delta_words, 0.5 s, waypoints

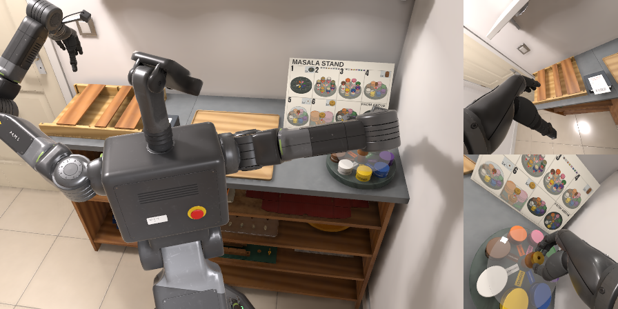R 448 943 1102, 0 100 0, 26 0 97, 22, tips 14 29 124, 24 67 125, 7 66 125, -10 42 57, -22 42 51. L -538 588 1168, 0 100 1, 18 1 -98, 96, tips 15 12 123, 21 -106 124, 4 -106 125, -13 -107 122, -28 -104 102. Base. Camera 1053, -3 66 75, 100 5 0

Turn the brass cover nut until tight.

R left 1 down 1 cw 22 close 15t504515496i498490497m499493497r500501499l501499500 L right 0 B500500500
